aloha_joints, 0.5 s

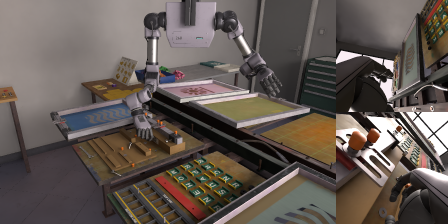R joints -1 1 94 25 -61 -50, 457 -221 18, 8 -7 -99, 74 68 1, 13, tips 15 27 109, 23 65 109, 5 44 74, -11 40 66, -27 38 59. L joints -24 35 132 -11 -51 4, 427 413 282, 42 53 -74, -90 36 -26, 96, tips 15 12 123, 26 -105 124, 5 -106 125, -16 -106 122, -40 -102 103. Torso joints 707. Base. Camera 1685 23 668, -93 -9 -36, -9 100 0
[-0.417, 0.610, 2.307, -0.185, -0.898, 0.065, 1.00, 0.015, 0.012, 0.123, 0.026, -0.105, 0.124, 0.005, -0.106, 0.125, -0.016, -0.106, 0.122, -0.040, -0.102, 0.103, -0.021, 0.024, 1.633, 0.436, -1.073, -0.873, 0.13, 0.015, 0.027, 0.109, 0.023, 0.065, 0.109, 0.005, 0.044, 0.074, -0.011, 0.040, 0.066, -0.027, 0.038, 0.059, 0.707, 0.000, 0.000, 0.000]

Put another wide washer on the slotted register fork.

[-0.417, 0.612, 2.307, -0.184, -0.898, 0.066, 1.00, 0.015, 0.012, 0.123, 0.026, -0.105, 0.124, 0.005, -0.106, 0.125, -0.016, -0.106, 0.122, -0.040, -0.102, 0.103, -0.011, 0.022, 1.555, 0.447, -1.008, -0.892, 0.13, 0.015, 0.027, 0.108, 0.023, 0.066, 0.110, 0.005, 0.044, 0.074, -0.011, 0.040, 0.066, -0.027, 0.038, 0.059, 0.707, 0.000, 0.000, 0.000]
